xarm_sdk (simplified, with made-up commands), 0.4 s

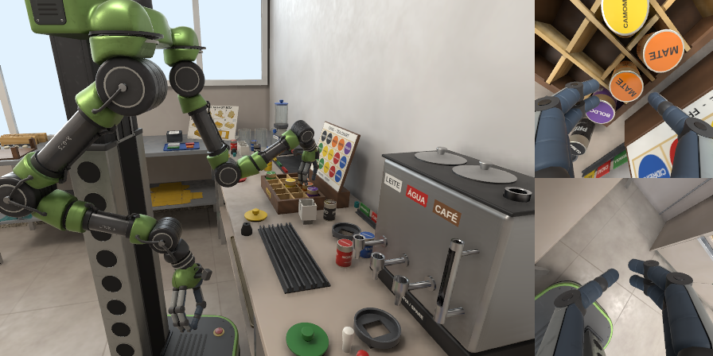R 175 -303 741, 14 -61 -78, -50 -72 48, 12, tips 0 -15 146, 12 14 147, -12 14 147. L 544 378 887, -1 -1 -100, 62 79 -2, 61, tips 0 40 145, 12 -39 146, -12 -39 146. Base. Camera 383 -919 1358, -2 94 -34, 100 2 0
right.set_servo_cartesian([174.6, -303.4, 740.6, 148.6, -23.8, -20.8])
right.set_gripper_position(82)
right.move_thumb(0.0, -15.2, 145.5)
right.move_index(11.5, 14.2, 146.7)
right.move_middle(-11.5, 14.1, 146.8)
left.set_servo_cartesian([543.8, 378.1, 887.4, -179.1, 0.0, 142.0])
left.set_gripper_position(414)
left.move_thumb(0.0, 39.9, 145.3)
left.move_index(11.5, -38.7, 146.2)
left.move_middle(-11.5, -38.6, 146.1)
base.move(0.0, 0.0, 0.0)

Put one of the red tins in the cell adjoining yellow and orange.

right.set_servo_cartesian([174.7, -303.5, 740.5, 148.6, -23.8, -20.9])
right.set_gripper_position(80)
right.move_thumb(0.0, -14.7, 145.0)
right.move_index(11.5, 13.5, 146.6)
right.move_middle(-11.5, 14.0, 146.9)
left.set_servo_cartesian([555.7, 286.3, 903.5, -179.3, -0.2, 138.6])
left.move_thumb(0.0, 40.1, 145.9)
left.move_index(11.5, -39.1, 146.2)
left.move_middle(-11.5, -39.0, 146.1)
base.move(-0.2, 0.1, 0.0)
